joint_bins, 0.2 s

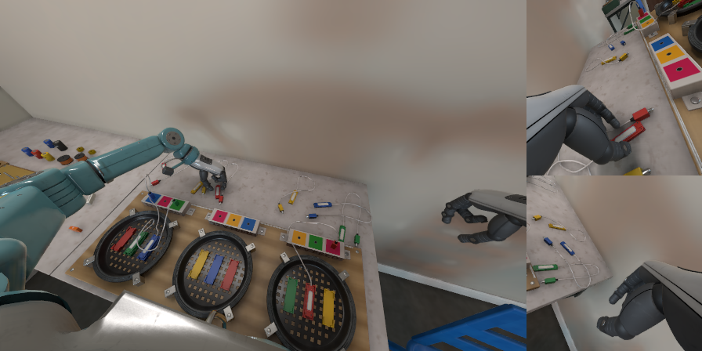R joints 66 88 -57 127 79 -55 17, 438 -331 169, 0 0 -100, 91 42 0, 14, tips 15 27 125, 15 67 125, 7 43 74. L joints 57 55 -56 80 103 -65 -55, 502 297 11, -13 -6 -99, -41 91 0, 14, tips 15 -27 124, 15 -68 126, 6 -44 74. Torso joints 262. Base. Head 16 48. Camera 162 22 523, 64 18 -74, 27 -96 0

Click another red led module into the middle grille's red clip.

128 128 128 128 128 128 128 37 128 128 128 128 128 128 128 128 128 126 127 126 124 129 130 124 37 128 128 128 128 128 128 128 128 128 128 128 128 128 128 128
